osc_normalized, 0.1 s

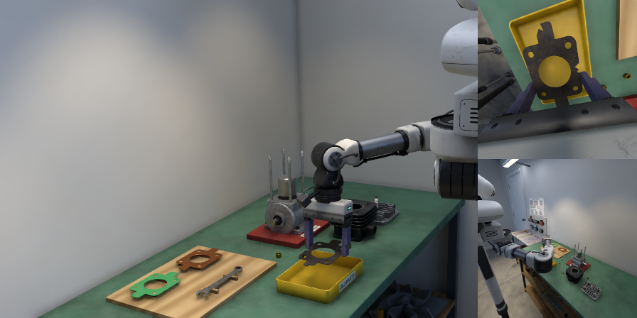R 573 -60 82, 0 8 -100, 100 -5 0, 86. Base. Camera -61 1241 680, 54 -80 -25, -84 -55 -6

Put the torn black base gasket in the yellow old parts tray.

[0.005, 0.002, -0.003, 0.000, 0.000, 0.000, -0.46, 0.000, 0.000, 0.000]
